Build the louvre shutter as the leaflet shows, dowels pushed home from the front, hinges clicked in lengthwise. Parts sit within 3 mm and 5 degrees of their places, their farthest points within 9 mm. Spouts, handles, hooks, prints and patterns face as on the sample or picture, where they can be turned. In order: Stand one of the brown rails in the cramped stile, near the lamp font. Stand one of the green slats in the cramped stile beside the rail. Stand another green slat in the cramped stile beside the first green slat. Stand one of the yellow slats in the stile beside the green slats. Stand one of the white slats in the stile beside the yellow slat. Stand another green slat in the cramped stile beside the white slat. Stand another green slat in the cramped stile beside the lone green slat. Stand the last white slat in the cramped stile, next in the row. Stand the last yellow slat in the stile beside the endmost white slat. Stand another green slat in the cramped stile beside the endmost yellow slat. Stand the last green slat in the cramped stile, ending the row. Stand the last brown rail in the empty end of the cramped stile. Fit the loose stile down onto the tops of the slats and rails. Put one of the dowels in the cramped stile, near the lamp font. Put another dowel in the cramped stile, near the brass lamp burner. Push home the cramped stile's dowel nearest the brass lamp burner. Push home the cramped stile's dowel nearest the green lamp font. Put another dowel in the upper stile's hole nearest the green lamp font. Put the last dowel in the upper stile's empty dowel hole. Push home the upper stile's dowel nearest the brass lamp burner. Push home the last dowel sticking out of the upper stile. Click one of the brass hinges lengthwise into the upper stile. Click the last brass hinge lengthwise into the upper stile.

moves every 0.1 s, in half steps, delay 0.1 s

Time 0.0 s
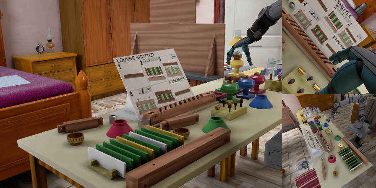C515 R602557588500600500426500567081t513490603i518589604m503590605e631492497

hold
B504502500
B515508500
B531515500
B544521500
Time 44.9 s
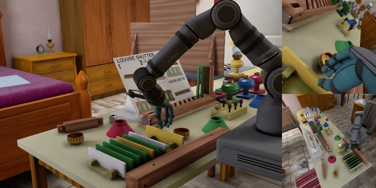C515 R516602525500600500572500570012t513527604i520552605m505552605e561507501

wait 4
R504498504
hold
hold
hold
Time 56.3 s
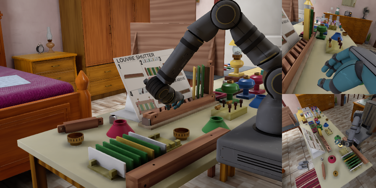C515 R525594552486579560589484542012t513527604i520552605m506552605e562506503

R444504410459484484500
R444504410459482484500
R444504408459482484500e483512488
R446506409459482486500
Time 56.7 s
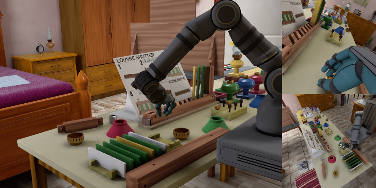C515 R515595535489592538583487554012t513527604i520552605m506552605e561507502

R444506408459482486500
R446506413461482484500
R448510417463484485500
R455518427467486487500
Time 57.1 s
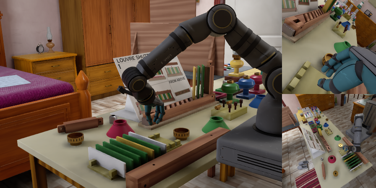C515 R506597519495599514576494565012t513527604i520552605m506552605e557510500

R469528449477490492500
R483532470486494497500
R493524487
hold
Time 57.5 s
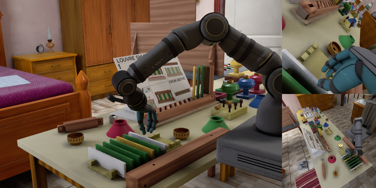C515 R501601509500600501572499570012t513527604i520552605m506552605e552517500

R500502502498500500500
hold
hold
R500508504
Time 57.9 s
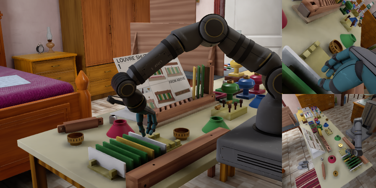C515 R500602509500600500572500570012t513527604i520552605m506552605e551518500

R500518504
R499528506
R500528504
R500520502500502500500
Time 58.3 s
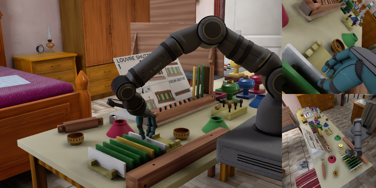C515 R500605510500600500572500570012t513527604i520552605m506552605e550519500

hold
hold
R502500502t500502500i500499500m500498500
Rt500504500i500497500m500496500
Rt500504500m500496500
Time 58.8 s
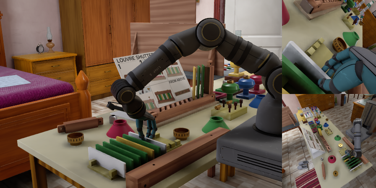C515 R500607510500600500572500569012t513527604i520552605m506552605e549521501

Rt500504500i500497500m500496500
Rt500504500i500496500m500495500
Rt500499500m499500500
Ri500496500m500501500
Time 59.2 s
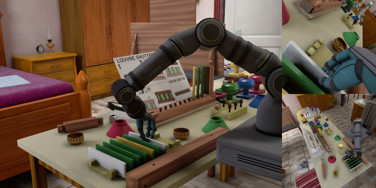C515 R500607510500600500572500569005t513530605i520548605m506548605e549521501

Rt500504499i499500500m500498499
Rt501509497i499499499m500495498
Rt501513496i499498499m500494498
Rt501512496i499496498m499494498
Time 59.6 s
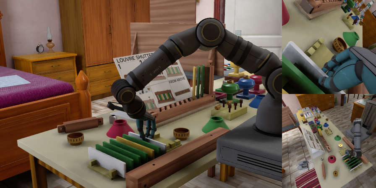C515 R500607510500600500572500569004t513530604i520547605m506547605e549521501

hold
Rt501510497m499494497
hold
hold
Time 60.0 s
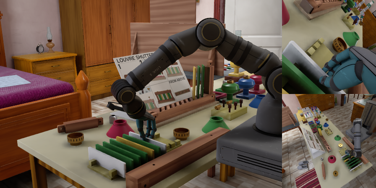C515 R500607510500600500572500569003t513532604i519547605m505547605e549521501

R500478502
R502456502
R505432509504500502500
R514424519508504505500
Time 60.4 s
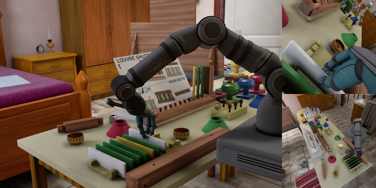C515 R500603510500600500572500569003t513532604i519547605m505547605e550519501

R526428543519508508500
R540442566527512511500
R550456585535514513500
R554462593539516516500
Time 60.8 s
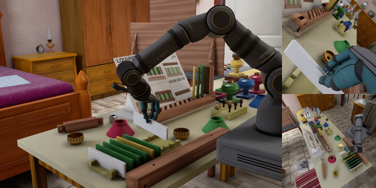C515 R504592518496599512575496566003t513532604i519547605m505546605e556511501

R553466597541518518500
R553468597541518518500
R553472597541518516500
R555474600541518516500
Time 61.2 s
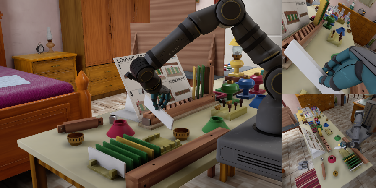C515 R513586535488593535582490556003t513532604i519547605m505546605e564504501

R553478599543518516500
R553480599543518516500t500510497
R551482597541518516500
R553484597541518516500
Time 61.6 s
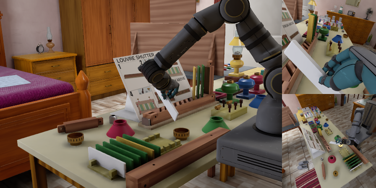C515 R523582552485580559589485543003t513532604i519547605m505546605e568502502

R553486599541516518500
R553488599541516518500e491508511
R551490599541516518500e485514515
R551492599541518516500
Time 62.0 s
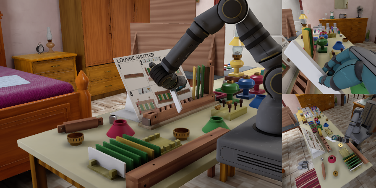C515 R532579570484562577594486530003t513532605i519547605m505546605e568502504

R551494599541518516500
R551496599541518516500
R551500599541518518500
R551502599541516518500
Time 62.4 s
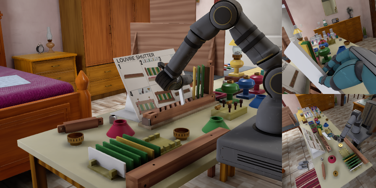C515 R541577588489540591598489517003t513532605i519547605m505546605e565506508

R551504601541516518500
R549504601541516516500
R547510595539516516500
R542516586535514513500
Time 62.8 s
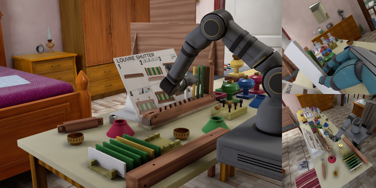C515 R550577605496515599600497505003t513532605i519547605m505546605e560514516

R530522561525510510500
R519526538515506507500
R508520517
Rt499510496
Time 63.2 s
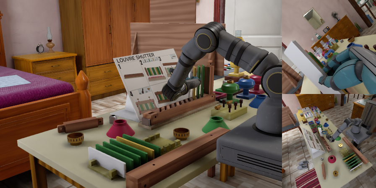C515 R555580616501501600600503499003t513532605i519547605m505546605e556525524

hold
R502500500500500500500
hold
hold
R502502498500500498500
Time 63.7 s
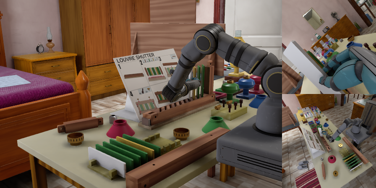C515 R555581616501500600600503499003t512532604i519547605m505547605e556526524

R502506498500502496500
R502510500
R498514500500502496500
R498520500500502496500
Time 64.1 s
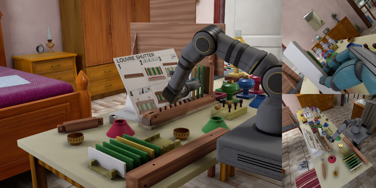C515 R555582616502500600600501498003t512532604i519547605m505547605e555527525

R496526500500502496500
R498534500500500496500
R498536502
R500526500
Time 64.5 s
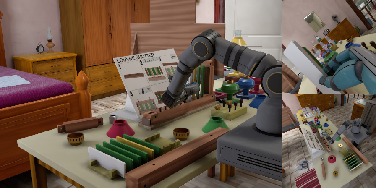C515 R555587616503500600600499497003t512532604i519547605m505547605e554531526

hold
hold
hold
hold
Rt500505499i500498500m500497499
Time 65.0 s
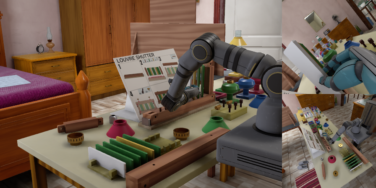C515 R555590616503499600600498497003t512532604i519547605m505547605e553534526

Rt501500500i500499500m500499500
Rt500499500i500501500m500501500
Rt500499500i500502500m500502500
Rt500498500i500503500m500503500
Rt500498500i500503500m500503500
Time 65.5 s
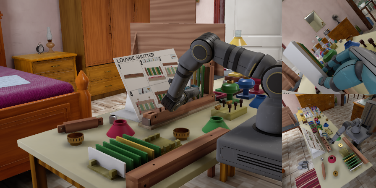C515 R555590616503499600600498497006t512530605i519548605m505548605e553534526

Rt500498500m500503500
Rt500498500
Rm500502500
hold
Ri501501500
hold
R499500490
R499500470
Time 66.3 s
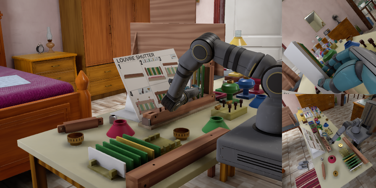C515 R555590616503499600600498497012t512527605i520552605m505552605e553534526

R491500445494498497500
R479500424484494495500
R464500408473490489500
R455500401465486487500
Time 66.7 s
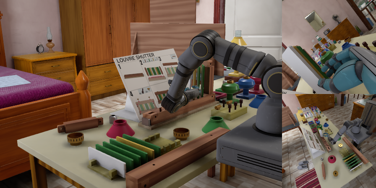C515 R553590608501503600600497499013t512527605i520552605m505552605e553530523

R449502399459484484500
R447502399459484484500
R445502400457484484500
R443502400457484484500
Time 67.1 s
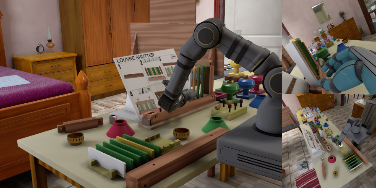C515 R544591590493525597599490509013t512527605i520552605m505552605e554519514

R443502402457484484500
R443502400457484484500
R445502402457482484500
R443502402457482484500
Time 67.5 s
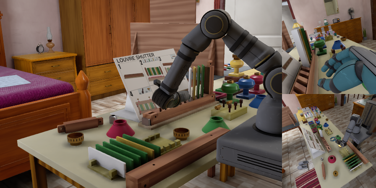C515 R534592573488549586596484522013t512527605i520552605m505552605e558512508

R443502402457482482500
R443502402457484482500
R443504402455484484500
R443504404455482484500
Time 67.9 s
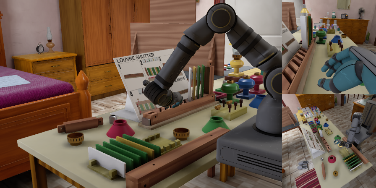C515 R524593555486571569591482537013t512527605i520552605m505552605e560509504

R443504404455482484500
R443504404457482484500
R443504404457484484500
R443504404457484484500
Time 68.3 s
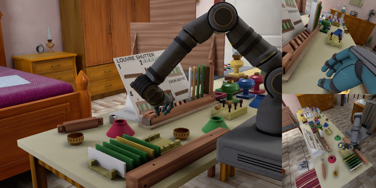C515 R514595537488587547585485550013t512527605i520552605m505552605e559509503

R443506404457482484500
R441506404457482484500
R442508406457482486500
R446514413459484486500
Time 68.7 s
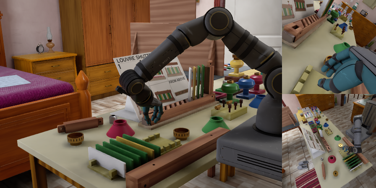C515 R504596519493597523578491562013t512527605i520552605m505552605e555514502

R458522430467488489500
R472532455479492492500
R486530479488496497500
R495520493
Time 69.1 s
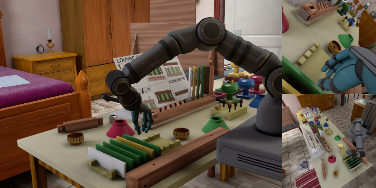C515 R496600505500600502573499569013t512527605i520552605m505552605e549521501

hold
hold
hold
hold
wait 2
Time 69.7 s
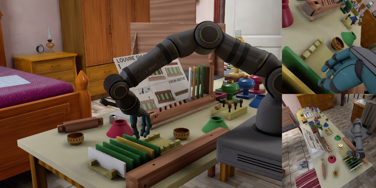C515 R495602504500600500572500569013t512527605i520552605m505552605e548523501

R502498502
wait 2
R500508502
R500518502500498498500
R500528504
R500528502
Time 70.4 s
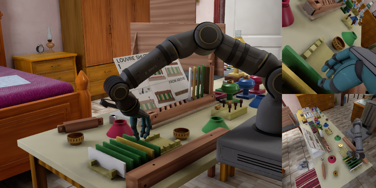C515 R495604504500600500572500570013t512527605i520552605m505552605e547524501

R500520502
hold
hold
R502500502t500503500i500498500m500497500
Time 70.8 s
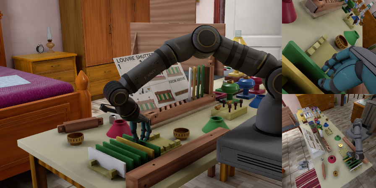C515 R495607505501600500572499570013t512527605i520552605m505552605e546526501

Rt500506500i500496500m500495500
Ri500496500m500495500
Rt500505500i500495500m500494500
Rt500501500i500495500m500499500
hold
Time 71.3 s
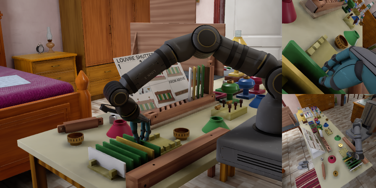C515 R495607505501600500572499570005t512531605i520549605m505548606e546526501

Rt501507498i499499499m500497498
Rt501512496i498498498m500495497
Rt502514495i498497498m500494497
Ri499495498
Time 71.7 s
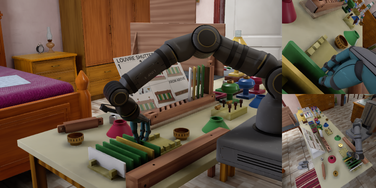C515 R495607505501600500572499570003t512531605i520548605m505547605e546526501

hold
Rt501511496
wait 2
R500478502
R502456502
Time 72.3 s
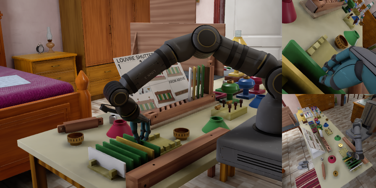C515 R495607505501600500572499570002t513532604i520548605m506547605e546526501

R505432511504502502500e521462494
R514422521508504505500
R526428543517508508500
R538442564527512511500
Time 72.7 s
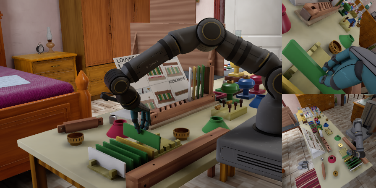C515 R496597507499600503572499569002t513532604i520548605m506547605e549521500

R548456583535516513500
R552464593539518516500
R553468597541518518500
R553470597541518518500
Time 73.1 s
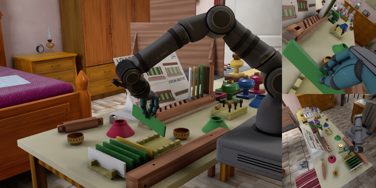C515 R504589521492597523579492561002t513532604i520548605m506547605e556511501

R553472597541518516500
R553474597541518516500
R553476599541518516500
R551478597543516516500
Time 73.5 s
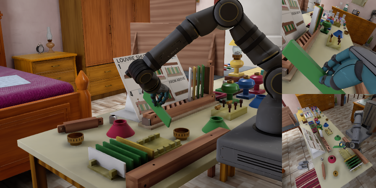C515 R513584538486587547586487549002t513532604i520548605m506547605e563506502

R551480597543516516500
R551484597541518516500
R551486597541518518500
R551488599541518518500
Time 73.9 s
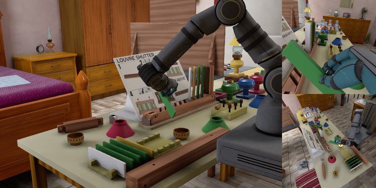C515 R521580556485571568592485537002t513532604i520548605m506547605e566504503

R551490599541518518500
R551492599541518516500
R549494599541516516500
R549496599541516516500
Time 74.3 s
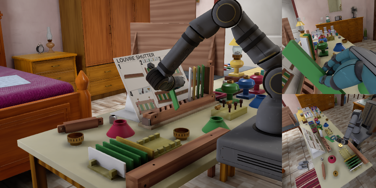C515 R530578573487551585596487523002t513532604i520548605m506547605e565505507

R549500599541516518500
R549502599541518518500
R551504599541518518500
R549506599541518516500
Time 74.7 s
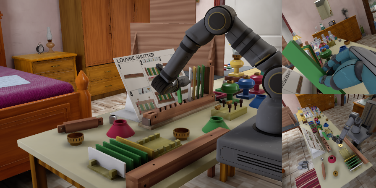C515 R539577591492528596599493510002t513532604i520548605m506547605e562510512

R547510595539516516500
R542516586535514513500
R530522561525510510500
R519526538516506505500
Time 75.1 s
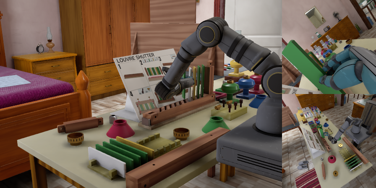C515 R547578607500505600600500500002t513532604i520548605m506547605e557520520

R509520515
hold
R502502502
hold
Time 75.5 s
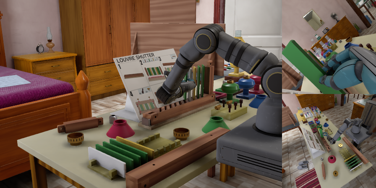C515 R549581610502500600600502498002t513532604i520548605m506547605e556526524

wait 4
R500500498
hold
hold
hold
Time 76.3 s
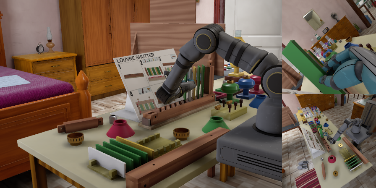C515 R549581610502500600600502498002t513532604i520548605m506547605e556526524

hold
R500502502
R500506502500502500500
R500510502500504500500
R500514500
R500522500500504498500
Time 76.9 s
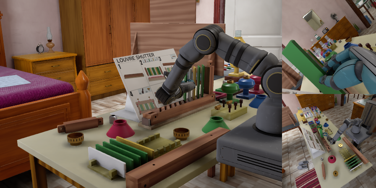C515 R549582610503500600600502497002t513532604i520548605m506547605e555527524

R498528500500504498500
R498534502
R500536500
R500526500
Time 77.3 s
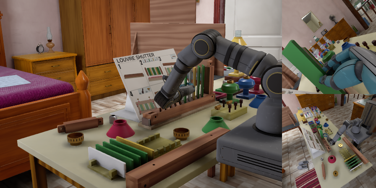C515 R548586610505500600600501495002t513532604i520548605m506547605e554531525

Rt500511496
hold
hold
Rt500508497i499497499m499495498
